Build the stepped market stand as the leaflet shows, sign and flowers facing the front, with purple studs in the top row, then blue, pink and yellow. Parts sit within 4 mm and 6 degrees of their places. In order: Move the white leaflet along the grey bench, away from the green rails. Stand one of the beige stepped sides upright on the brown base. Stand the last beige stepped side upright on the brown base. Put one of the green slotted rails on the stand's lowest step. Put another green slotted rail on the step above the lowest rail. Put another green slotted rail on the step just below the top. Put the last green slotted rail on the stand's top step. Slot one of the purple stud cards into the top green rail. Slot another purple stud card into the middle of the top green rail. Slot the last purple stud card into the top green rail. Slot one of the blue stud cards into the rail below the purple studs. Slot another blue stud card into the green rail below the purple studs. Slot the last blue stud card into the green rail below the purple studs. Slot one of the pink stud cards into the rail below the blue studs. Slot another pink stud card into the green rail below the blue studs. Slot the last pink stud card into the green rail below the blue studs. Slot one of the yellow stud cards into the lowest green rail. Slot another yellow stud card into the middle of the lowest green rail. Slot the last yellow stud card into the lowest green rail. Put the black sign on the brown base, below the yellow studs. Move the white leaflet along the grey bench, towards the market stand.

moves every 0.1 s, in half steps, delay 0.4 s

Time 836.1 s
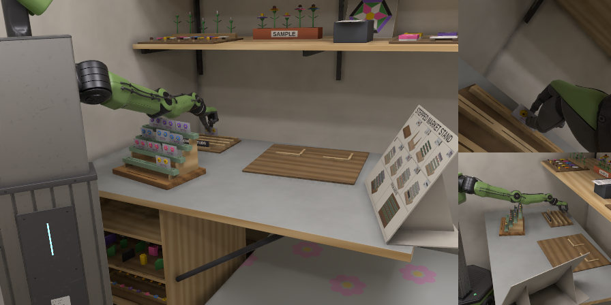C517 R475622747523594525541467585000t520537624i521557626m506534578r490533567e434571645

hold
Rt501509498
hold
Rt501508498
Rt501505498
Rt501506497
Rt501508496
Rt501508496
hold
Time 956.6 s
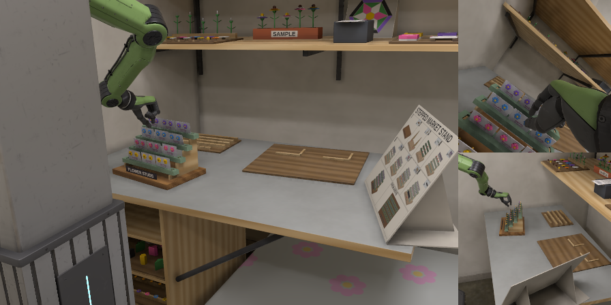C517 R430586634527590534551457575000t520534625i521557625m506534578r490533567e446503565

R569500480505506503500
R576478495509504496500
R565480507507502494500
R544492516503502493500
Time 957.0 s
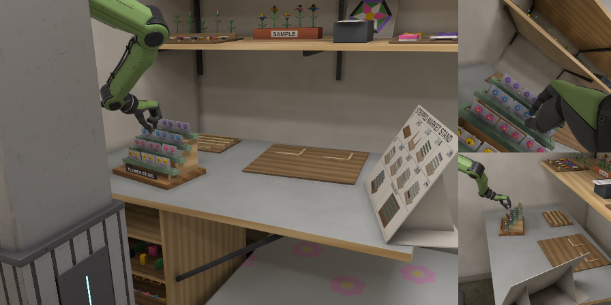C517 R433590630524592532554460574000t520534625i521557625m506534578r490533567e448503562

R523504512499502496500
R506512501496502501500
R500508498
hold
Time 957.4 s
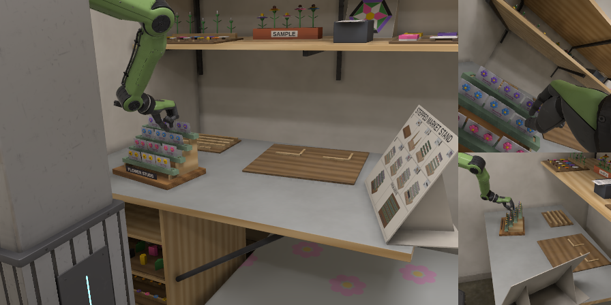C517 R448588628525590535556457571000t520534625i521557625m506534578r490533567e451495564

hold
hold
hold
hold
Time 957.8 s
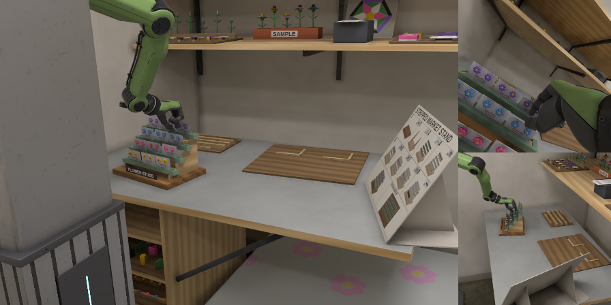C517 R451589629526590534556457571000t520534625i521557625m506534578r490533567e451497563

R500504500
R500516500e500516500
R500528500e500526502
R500530500e500528502
R500518500e500518502
hold
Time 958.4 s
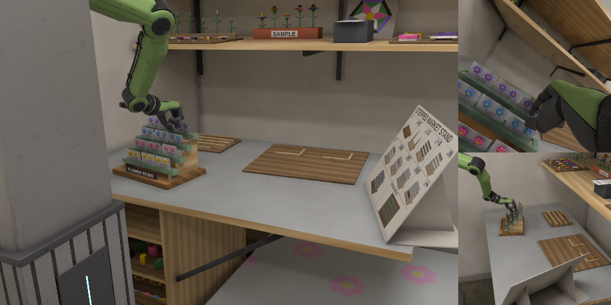C517 R451590629526590534556457571000t520534625i521557625m506534578r490533567e451497563

hold
hold
hold
hold
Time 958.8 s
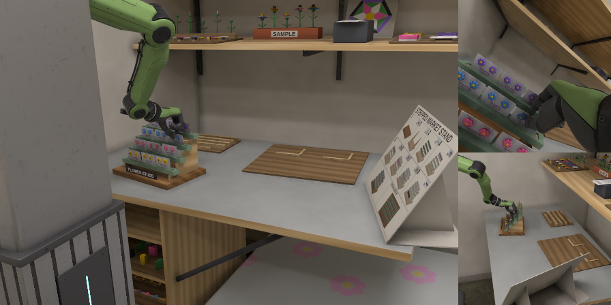C517 R451595630526590534556457571000t520534625i521557625m506534578r490533567e451502563

R503494504502498500500
R504488507
R506492509
R506496509502500500500
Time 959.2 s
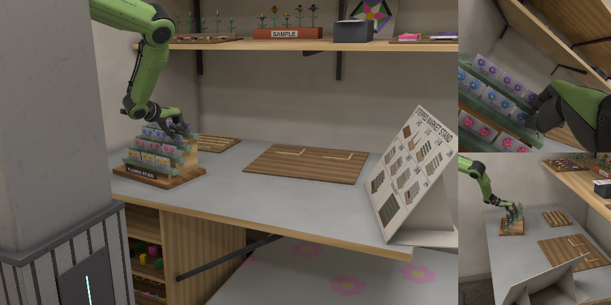C517 R451595629526590534556457571000t520534625i521557625m506534578r490533567e451502563

R506498509
R506500507
hold
hold
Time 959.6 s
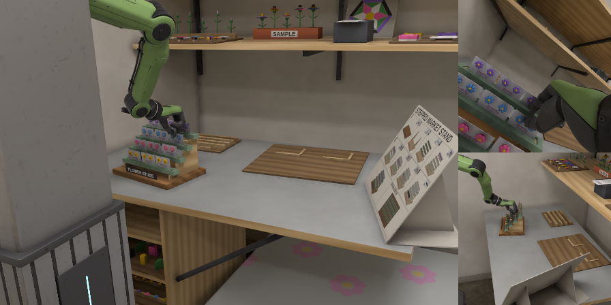C517 R452594631526590535555456571000t520534625i521557625m506534578r490533567e451501564

R495504497500500500500
R493508493498500500500
R494506493
R496504493
